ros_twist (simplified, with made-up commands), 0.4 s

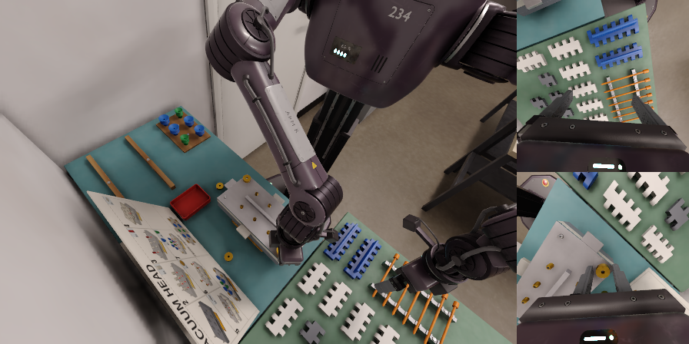R 477 67 106, 0 0 -100, 83 56 0, 35. L 401 331 182, 0 0 -100, -82 57 0, 110. Base. Camera 690 57 740, -51 -23 -83, -53 84 9

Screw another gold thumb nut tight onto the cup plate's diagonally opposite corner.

right_twist: {linear: {x: 0.001, y: 0.000, z: 0.000}, angular: {x: 0.00, y: 0.00, z: 0.01}}
right_gripper: {position: 0.017}
left_twist: {linear: {x: 0.000, y: 0.000, z: 0.000}, angular: {x: 0.00, y: 0.00, z: 0.00}}
left_gripper: {position: 0.110}
cmd_vel: {linear: {x: 0.000, y: 0.000}, angular: {z: 0.000}}
